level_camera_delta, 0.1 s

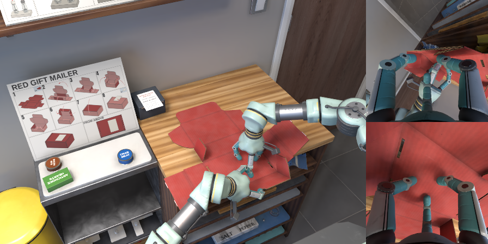R 235 964 792, 1 100 1, -91 1 -42, 48, tips 0 -33 147, 27 15 146, -28 16 146. L 216 908 643, 60 64 47, -69 72 -10, 49, tips 0 31 146, 29 -17 146, -29 -16 147. Base. Camera 981, -1 69 72, 100 1 0

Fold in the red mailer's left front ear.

R501513499499499500518t500495502i510506503m491505503 L500501501500500500501t500502500i500500500m499500501 B500500500
